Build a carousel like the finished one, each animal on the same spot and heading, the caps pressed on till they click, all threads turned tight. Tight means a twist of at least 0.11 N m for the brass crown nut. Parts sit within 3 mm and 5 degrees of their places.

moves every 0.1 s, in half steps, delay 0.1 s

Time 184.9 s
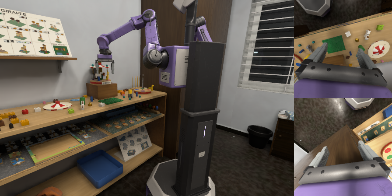C514 R604526631500600500409500459094e590435556 L426527524500600500409500459094e502436526

hold
L498486500500496500500
L494466499500490500500
L482464499498468500500
L465480497498442498500
L449510496495416497500e447528535
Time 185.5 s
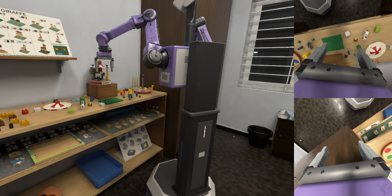C514 R604526631500600500409500459094e590435556 L423522523500600500416500446094e501437526

L437536498495398497462e428538542
L433552496495390495500e420546543
L433556496497386496500e415548536
L435556496499386496500e415550526
L435556496499386496500e416550517
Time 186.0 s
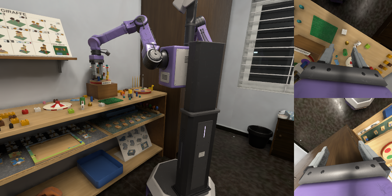C514 R604526631500600500409500459094e590435556 L410531523505600499475500403056e485445533

L433556496501386494500e414552507
L433558498502386490500e412552496
L433556500507388483500e406550478
L438554504512390476500
L440550505524396470500
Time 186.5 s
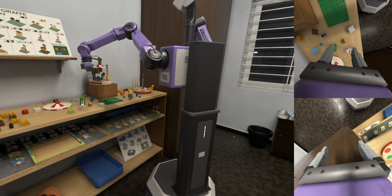C514 R604526631500600500409500459094e590435556 L397543523513599508552500414056e466456531

L445548509535400464500
L445544511549406464500
L446538515561410464500e415538382
L448546516564418472500
L452562516561428478500
